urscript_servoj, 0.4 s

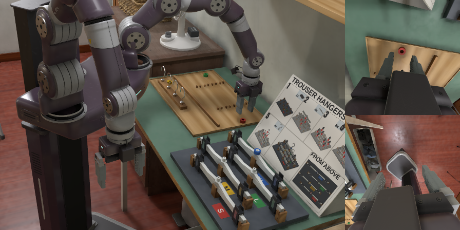R joints 20 6 23 127 0 25 11, 311 -277 211, 0 0 -100, -52 -85 0, 94. L joints 36 42 35 71 1 32 -76, 416 450 70, 0 -1 -100, -63 -78 1, 42. Torso joints 762. Base. Camera 780 -980 931, -36 76 -53, 89 46 6
servoj([0.3465, 0.0964, 0.4008, 2.2150, 0.0067, 0.4329, 0.1969]) # right
rq_move(0) # right
servoj([0.6362, 0.7288, 0.6179, 1.2347, 0.0150, 0.5655, -1.3318]) # left
rq_move(140) # left
set_torso([0.762])
set_base([0.000, 0.000, 0.0000])

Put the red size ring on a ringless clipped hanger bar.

servoj([0.3458, 0.0955, 0.4010, 2.2161, 0.0040, 0.4324, 0.2002]) # right
servoj([0.6361, 0.7593, 0.6241, 1.2173, 0.0043, 0.5384, -1.3231]) # left
set_base([0.000, 0.000, 0.0002])
